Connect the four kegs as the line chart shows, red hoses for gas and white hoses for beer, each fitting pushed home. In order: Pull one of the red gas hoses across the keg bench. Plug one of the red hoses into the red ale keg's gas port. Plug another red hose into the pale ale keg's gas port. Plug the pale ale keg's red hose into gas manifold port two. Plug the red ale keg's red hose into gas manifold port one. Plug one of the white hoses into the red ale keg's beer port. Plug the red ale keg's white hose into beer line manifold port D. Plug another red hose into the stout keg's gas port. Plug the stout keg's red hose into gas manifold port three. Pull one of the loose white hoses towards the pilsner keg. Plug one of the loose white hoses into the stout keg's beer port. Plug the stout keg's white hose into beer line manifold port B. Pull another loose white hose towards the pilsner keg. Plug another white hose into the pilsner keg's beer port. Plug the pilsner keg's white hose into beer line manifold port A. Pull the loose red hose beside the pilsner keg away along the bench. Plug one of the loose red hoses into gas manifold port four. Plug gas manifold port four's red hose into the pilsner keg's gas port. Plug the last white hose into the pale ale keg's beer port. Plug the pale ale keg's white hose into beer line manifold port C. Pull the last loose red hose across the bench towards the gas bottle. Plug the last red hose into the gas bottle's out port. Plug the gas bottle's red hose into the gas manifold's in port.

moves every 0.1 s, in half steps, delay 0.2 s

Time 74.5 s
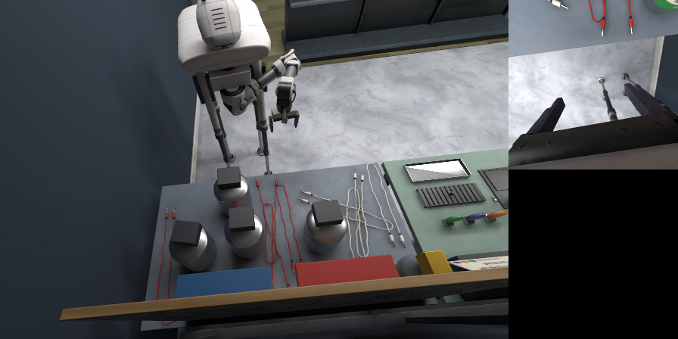C557 R514725453500600500402500482110e528690539

hold
R500496500
R500482500e500482500
R500464500e500464500
R500450500e500452500
R500446500e499452498
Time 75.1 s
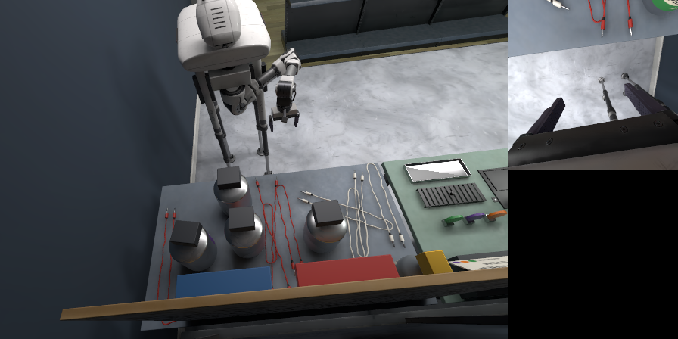C557 R514721453500600500402500482110e528686539

R500452500e499456498
R500458500e500460500
R500462500e500460500
R500460500e500460500
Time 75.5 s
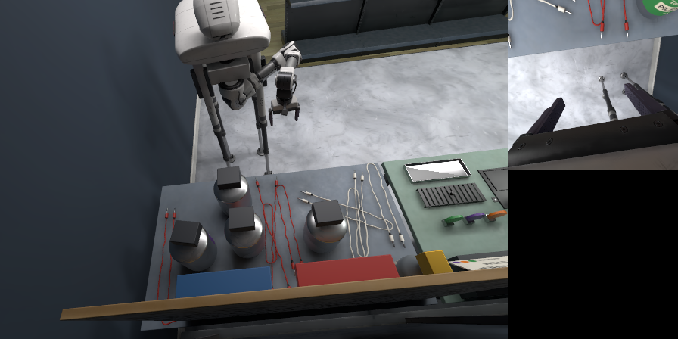C557 R514711453500600500402500482110e528677539

R500462500e500462500
R500468500e501466502
R500482500e501474502
hold
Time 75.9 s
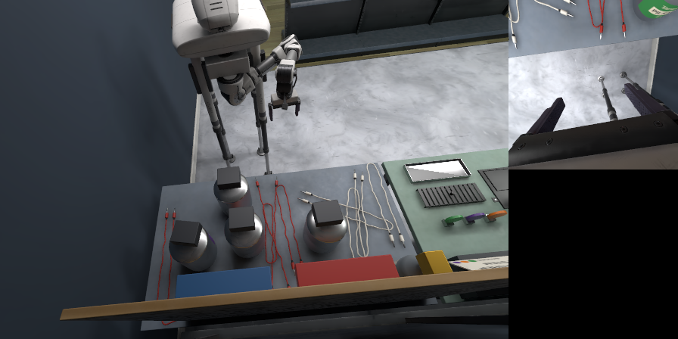C557 R514703453500600500402500482110e528669539

hold
hold
hold
hold
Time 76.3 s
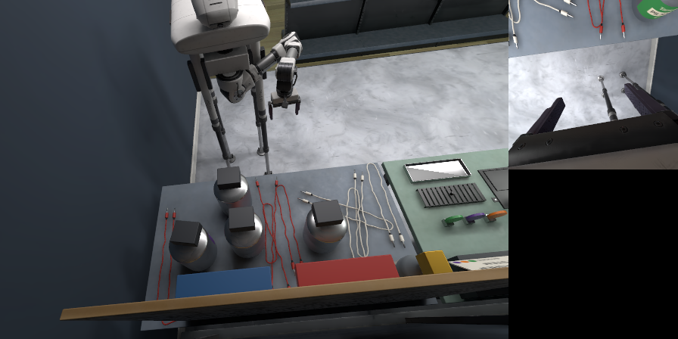C557 R514703453500600500402500482110e528668539

R499500498
R494500495497498502500
R484500489495494506500
R476500481493490510500
R465500474491488514500e502496493
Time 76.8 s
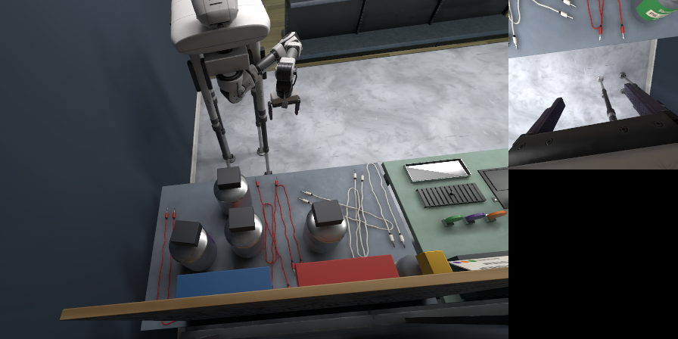C557 R513703452498600498402498480110e528668539

R456500468490484520500e502494493
R445496464489478526500e504496492
R436492458487474530500e506502488
R425488454488470534500e508504487
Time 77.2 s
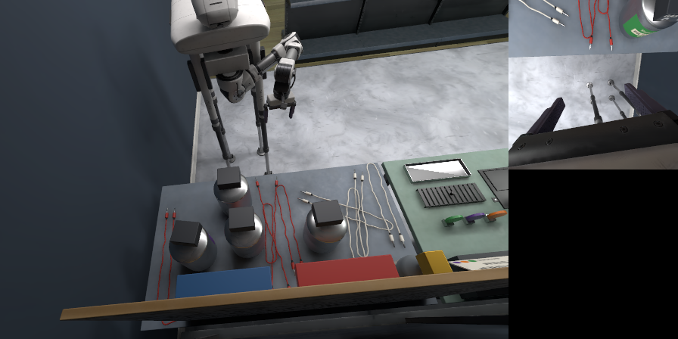C557 R504702446485599491406483470110e529667537

R417480450490466543500e509504486
R410472447492462549500e511506484
R406462448496458555500e510504483
R400452447501454562500e510504483
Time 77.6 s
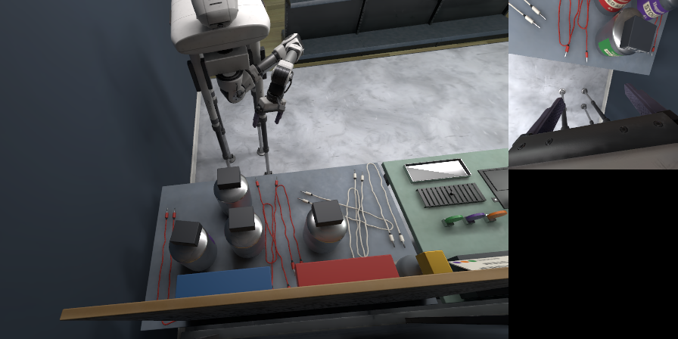C557 R488699436463590478424457451110e530667534

R400440447509452568500e510502480
R403430448514450575500
R409420446521450582500
R418410447529450586500
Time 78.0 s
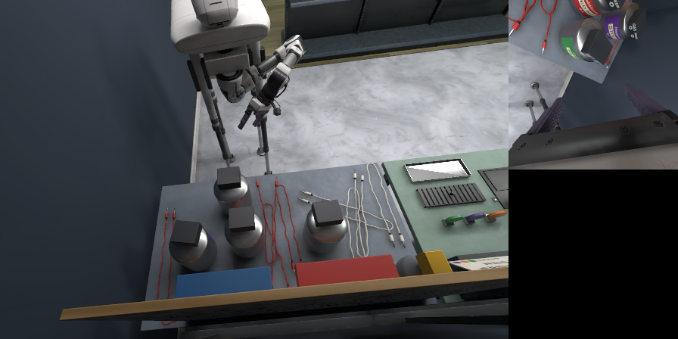C557 R468687425436569466470436429110e532667530

R429404446538450591500
R442400446546452595500e512508473
R458400444553454600500e514514472
R474404439560456603500e513510470
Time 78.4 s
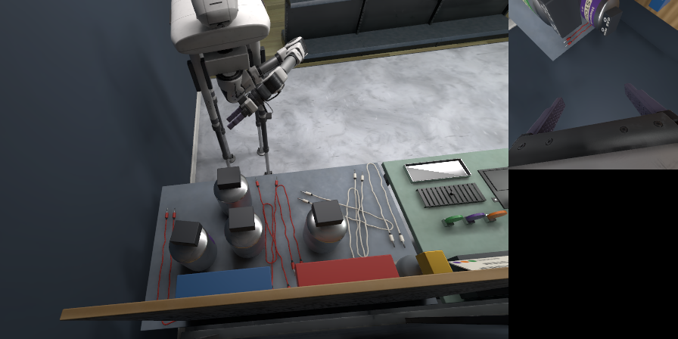C557 R453669414419534453532459415110e534667525

R492414436565460606500e511508472
R506426435569462608500e510508470
R522442433573466610500
R532460433574468612500
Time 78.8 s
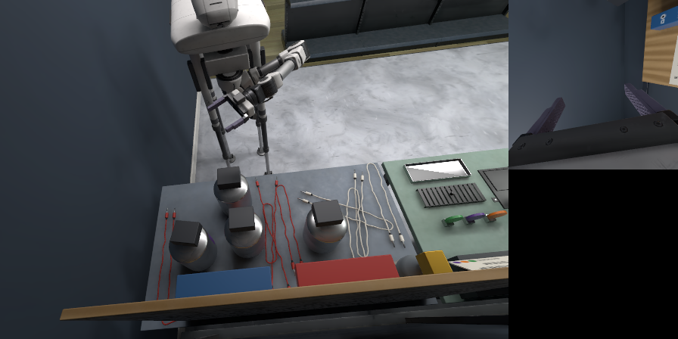C557 R450652402423500436560533428110e536668519

R538482431576468611500
R534502432578470611500
R518520434581474612500e510498443
R498542441583478608500
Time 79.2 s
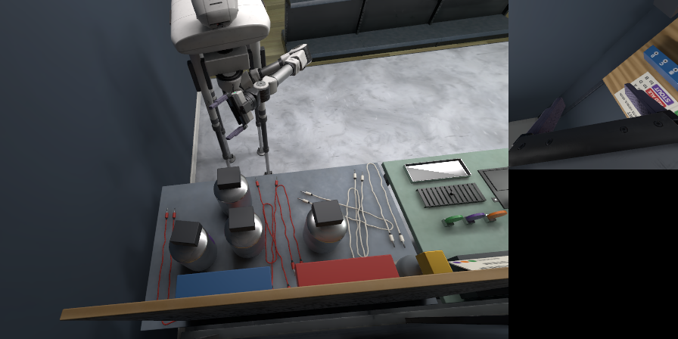C557 R457647388445489417518595475110e538668512

R484562452583478600500
R478580467583476590500
R478592481584470582500
R496596495580462570500e495488446
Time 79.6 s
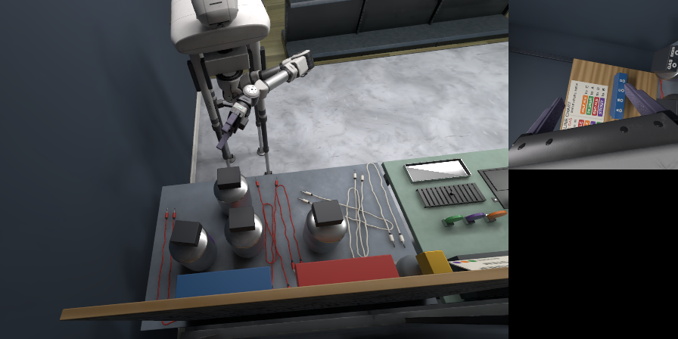C557 R455658378462508408450582528110e539668497

R521592504569456556500e496496461
R541584512558452544500e496500475
R547578520552450536500e497498482
R543570528546450531500e497498482
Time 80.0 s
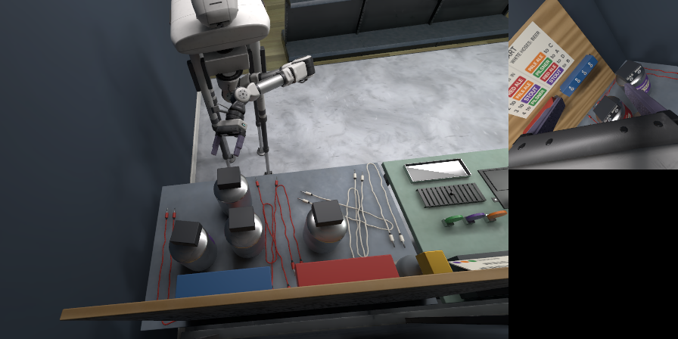C557 R458677379478541411414535537110e538667489

R538562534542452526500e498500481
R535556536537456522500e498500484
R532548536533460518500e498498487
R528540534527464512500e498498487
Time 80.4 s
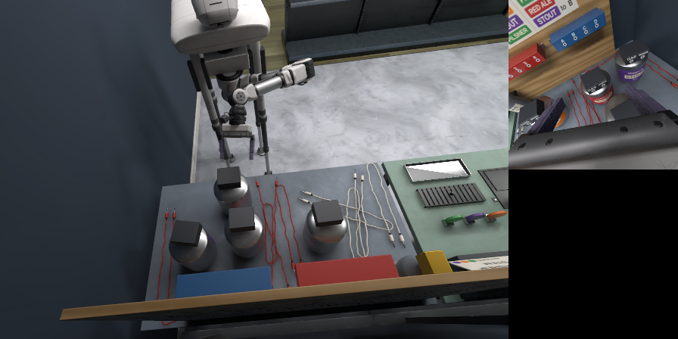C557 R466690385496564423401508512110e538668486

R524532532524468509500e498500487
R519526528520474507500e497498490
R514520525516480505500e498500491
R510514520510484503500e500502493
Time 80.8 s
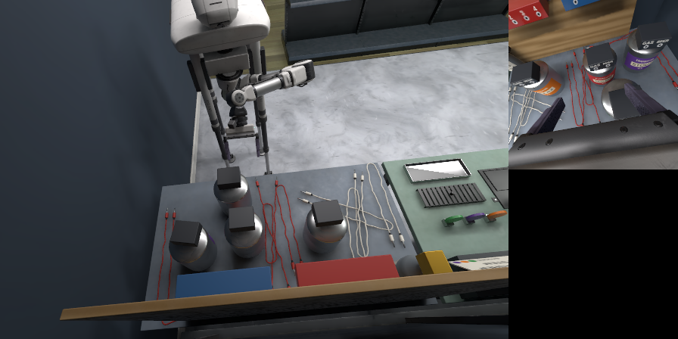C557 R471697392507576436401501490110e538668484

R508510514507488502500
R505506506
hold
hold
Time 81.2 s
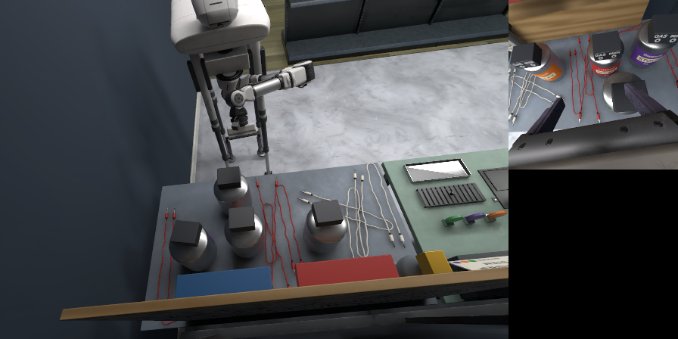C557 R473699395511580441402500481110e538668483

hold
B502500499
B511499497
B525499493
B540498488
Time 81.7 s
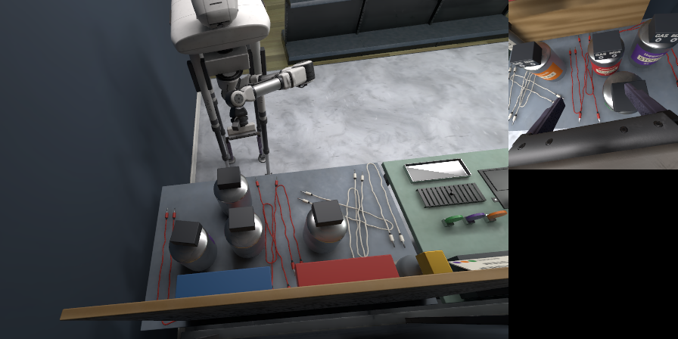C557 R472699394511580440402500481110e538668481

B552497485
B560495482
B563495481
B563495481
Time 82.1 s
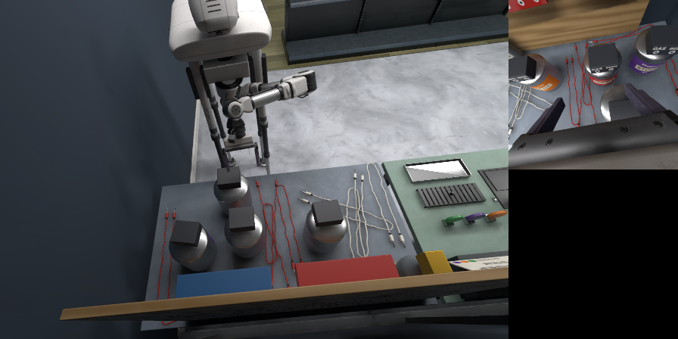C557 R468699373509580440401500485110e537668458

B559496483
B551497485
B539498488
B524499492
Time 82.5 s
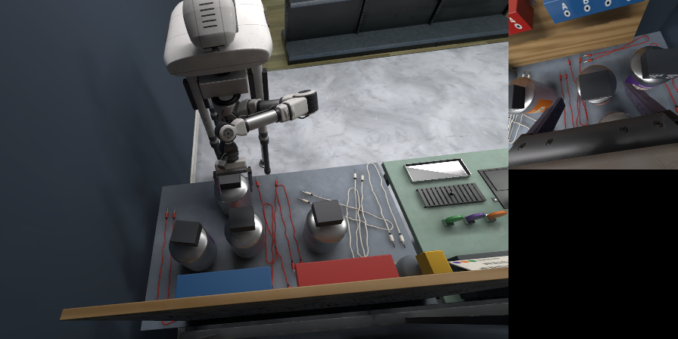C557 R462700347506580440400500490110e535668430

B510499497
hold
hold
hold
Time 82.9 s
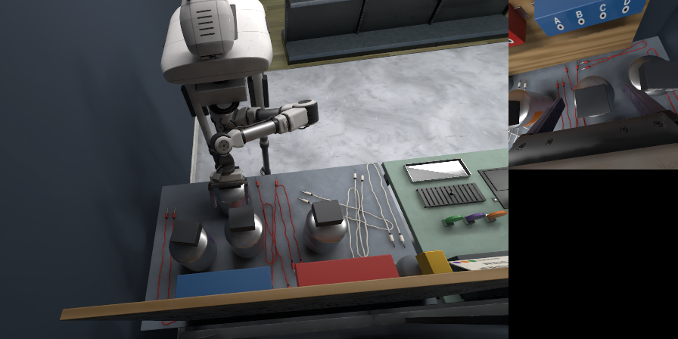C557 R460700341505580440400500492110e534668422

hold
hold
hold
R516512511507500500493
